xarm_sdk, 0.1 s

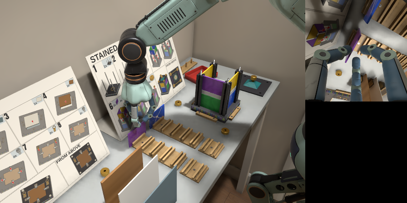R 504 234 871, -1 -1 -100, -97 23 0, 20, tips 0 -18 147, 15 9 147, -15 9 147. Base. Camera 158 774 1396, 39 -71 -58, -89 -46 -3
arm.set_servo_cartesian([503.7, 234.5, 871.2, 179.9, -0.7, -103.2])
arm.set_gripper_position(118)
arm.move_thumb(0.0, -18.0, 146.5)
arm.move_index(15.3, 8.8, 146.5)
arm.move_middle(-15.4, 9.0, 146.7)
base.move(0.0, 0.0, 0.0)

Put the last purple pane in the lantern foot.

arm.set_servo_cartesian([509.9, 242.2, 868.2, 180.2, -0.5, -100.4])
arm.move_thumb(0.0, -18.5, 146.5)
arm.move_index(15.1, 8.6, 146.4)
arm.move_middle(-15.5, 9.0, 146.6)
base.move(0.0, 0.1, 0.0)
